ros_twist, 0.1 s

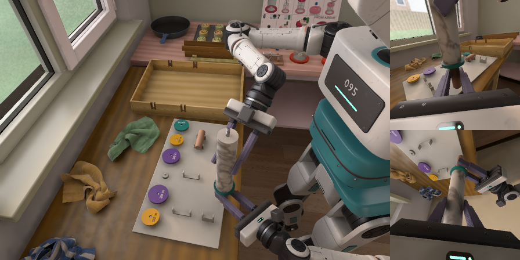R 460 52 235, 55 53 -65, -69 72 0, 50. L 457 46 85, 48 -86 -18, -87 -49 0, 27. Base. Camera 582 450 808, -8 -68 -73, -99 14 -3

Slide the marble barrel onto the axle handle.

right_twist: {linear: {x: 0.000, y: 0.000, z: 0.000}, angular: {x: 0.00, y: 0.00, z: 0.00}}
right_gripper: {position: 0.080}
left_twist: {linear: {x: 0.000, y: 0.000, z: 0.000}, angular: {x: 0.00, y: 0.00, z: 0.00}}
left_gripper: {position: 0.014}
cmd_vel: {linear: {x: 0.000, y: 0.000}, angular: {z: 0.00}}
